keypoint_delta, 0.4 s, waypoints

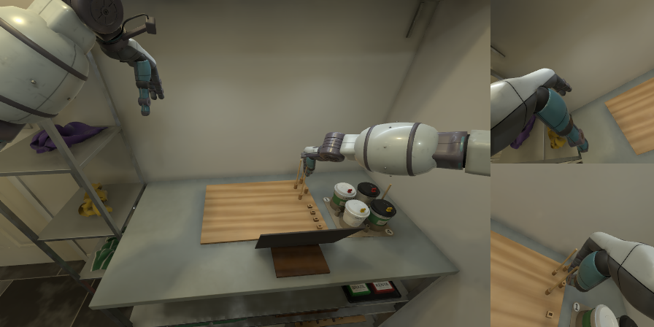R 286 552 708, 0 100 10, 1 -10 100, 0, tips 21 44 153, 25 67 155, 9 55 81. L -277 186 576, 0 100 0, 12 0 -99, 119, tips 22 14 152, 30 -130 154, 6 -130 154. Base. Camera 748, 0 58 81, 100 0 0

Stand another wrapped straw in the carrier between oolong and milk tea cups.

R514448489500500496500499505t501504499i501496499m500501500 L499500500502500499502499499 B500500500
